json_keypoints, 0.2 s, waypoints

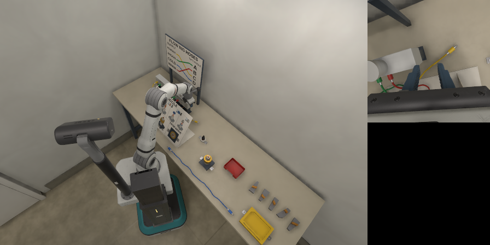R 458 -401 1039, 16 -19 -97, -96 -27 -11, 35. Base. Camera -489 -99 2195, 55 -15 -82, -25 -97 1
{"arm": {"points": [438.0, -377.8, 1154.6, 484.4, -393.4, 1041.6, 431.3, -408.2, 1035.4]}, "base": [0.0, 0.0, 0.000]}

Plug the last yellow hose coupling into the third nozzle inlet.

{"arm": {"points": [437.9, -396.8, 1114.3, 472.8, -423.7, 999.3, 417.5, -421.7, 995.4]}, "base": [0.2, 0.0, 0.000]}
